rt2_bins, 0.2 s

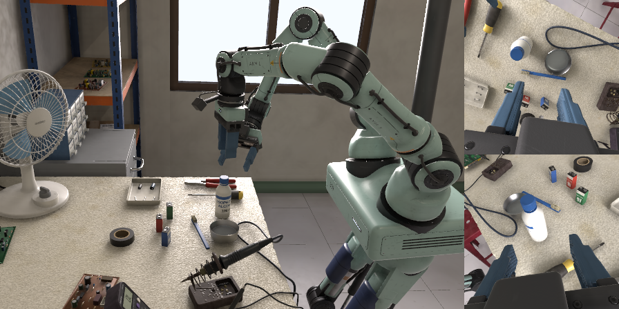R 370 -180 128, 41 71 -57, 87 -50 0, 72. L 409 -31 237, 1 0 -100, -24 97 0, 46. Camera 528 1019 686, -11 -91 -40, -99 10 5

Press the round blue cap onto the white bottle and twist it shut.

0 128 128 128 128 128 128 59 128 128 128 128 128 128 129
